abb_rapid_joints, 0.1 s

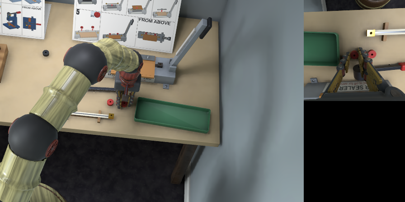R joints 47 41 30 75 1 35 -27, 468 -472 25, 0 1 -100, 36 93 1, 23. Torso joints 286. Camera -391 -116 1665, 44 -24 -86, -30 -95 11
MoveAbsJ [47.5,40.7,29.9,74.5,0.8,35.1,-27.3], vmax, fine, tool0;
g_MoveTo 23.4;
Set_torso [285.7];

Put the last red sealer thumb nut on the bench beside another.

MoveAbsJ [47.4,41.0,30.0,74.3,0.5,34.8,-26.8], vmax, fine, tool0;
g_MoveTo 14.1;
